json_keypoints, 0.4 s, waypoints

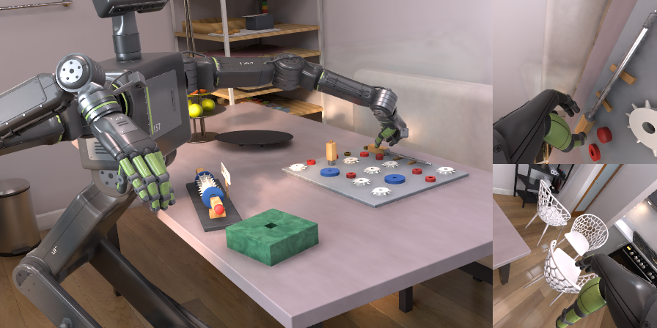R 299 -462 267, 0 0 -100, 94 -35 -1, 96, tips 15 -12 123, 21 106 124, 4 106 125, -13 107 122, -28 104 102. L 540 601 52, -49 38 -79, -62 -78 1, 39, tips 15 -20 125, 24 -73 125, 6 -74 125, -10 -40 66, -22 -39 60. Base. Camera 816 -1284 604, -35 89 -30, 93 35 -8
{"right": {"points": [300.0, -462.1, 387.0, 245.0, -441.6, 267.4, 353.8, -482.0, 266.7], "thumb": [15.0, -12.0, 123.1], "index": [21.1, 105.6, 124.2], "middle": [4.0, 106.3, 125.3], "ring": [-12.5, 106.7, 121.6], "little": [-28.1, 104.4, 102.2]}, "left": {"points": [598.2, 555.0, 146.0, 521.4, 577.7, 52.0, 557.8, 623.7, 51.7], "thumb": [15.1, -20.0, 124.5], "index": [23.8, -73.4, 125.5], "middle": [5.9, -73.7, 125.4], "ring": [-9.5, -40.3, 66.0], "little": [-21.5, -38.8, 60.0]}, "base": [0.0, 0.0, 0.000]}

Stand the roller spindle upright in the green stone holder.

{"right": {"points": [300.4, -462.0, 386.9, 245.4, -441.6, 267.3, 354.1, -482.1, 266.6]}, "left": {"points": [598.3, 554.7, 125.0, 525.0, 581.3, 30.5, 555.1, 619.7, 30.6], "thumb": [15.1, -25.0, 124.5], "index": [23.7, -68.4, 125.5], "middle": [5.8, -68.7, 125.4], "little": [-20.9, -38.9, 59.5]}}
